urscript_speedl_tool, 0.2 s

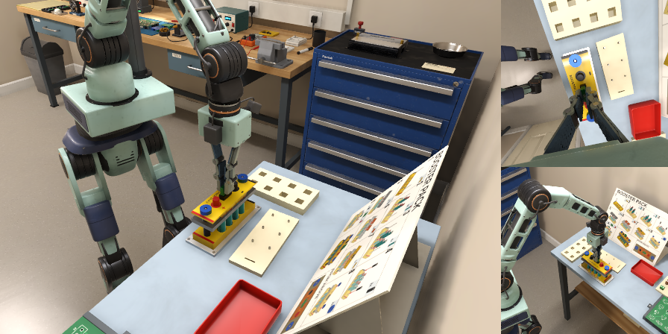R -44 510 684, 0 100 -1, 84 0 -54, 8. Base. Camera 1488, 1 56 83, 100 -3 0

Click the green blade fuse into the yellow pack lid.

speedl(in_tool([0.000, 0.000, 0.000, 0.00, 0.00, 0.00]), a=5)
rq_move(220)
set_base([0.000, 0.000, 0.00])
